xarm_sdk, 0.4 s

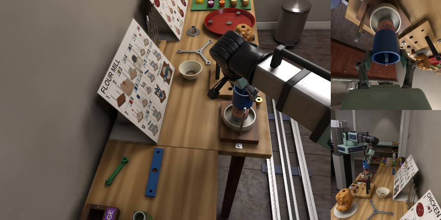R 597 -221 183, -10 -40 -91, 97 -25 0, 69. Camera 377 333 779, 48 -44 -76, -76 -64 -11
arm.set_servo_cartesian([596.7, -220.7, 182.5, 179.9, 24.2, 75.5])
arm.set_gripper_position(613)

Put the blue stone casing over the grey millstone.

arm.set_servo_cartesian([596.5, -219.5, 170.2, 179.8, 24.1, 75.4])
arm.set_gripper_position(541)
